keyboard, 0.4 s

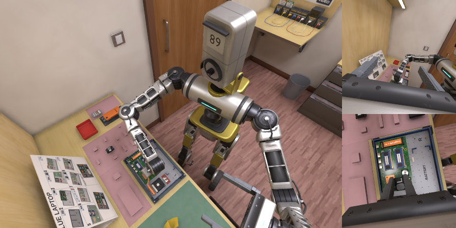R -144 949 344, -28 91 30, 73 1 68, 25. L 105 490 100, -82 7 57, 58 3 82, 110. Base. Camera 1020, -2 80 60, 100 3 0

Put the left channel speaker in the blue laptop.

R> d96 f1 s11 e2 x6
